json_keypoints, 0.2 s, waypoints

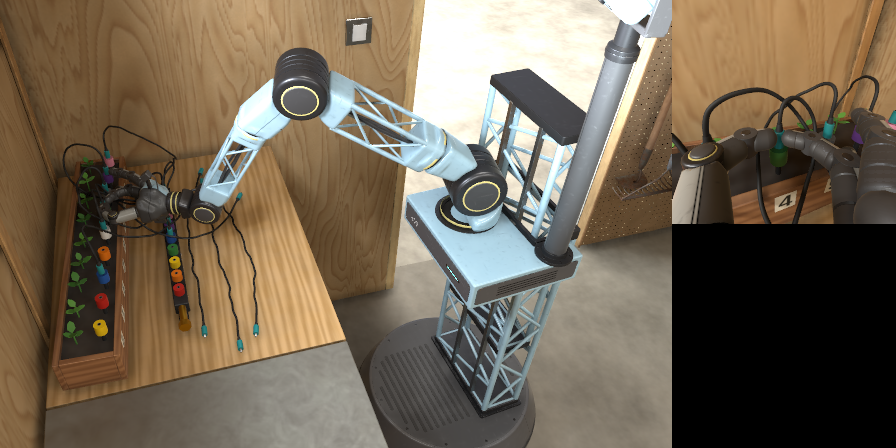R 922 -381 1028, 89 -44 -8, -44 -90 -2, 5, tips 0 -21 160, 30 96 176, 0 7 163, -30 95 176. Base. Camera 822 1015 2073, -28 -70 -66, -93 36 2
{"arm": {"points": [814.2, -327.8, 1037.7, 927.0, -369.7, 1028.4, 916.1, -391.8, 1028.1], "thumb": [0.0, -20.7, 159.8], "index": [30.3, 95.8, 175.6], "middle": [0.0, 7.1, 163.3], "ring": [-30.3, 95.5, 175.8]}, "base": [0.0, 0.0, 0.000]}

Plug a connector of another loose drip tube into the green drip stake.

{"arm": {"points": [814.5, -326.1, 1036.1, 927.2, -368.7, 1029.7, 915.7, -391.4, 1029.2], "thumb": [0.0, -20.5, 159.5], "index": [30.3, 95.6, 175.7], "middle": [0.0, 7.5, 163.6], "ring": [-30.3, 95.4, 175.9]}}
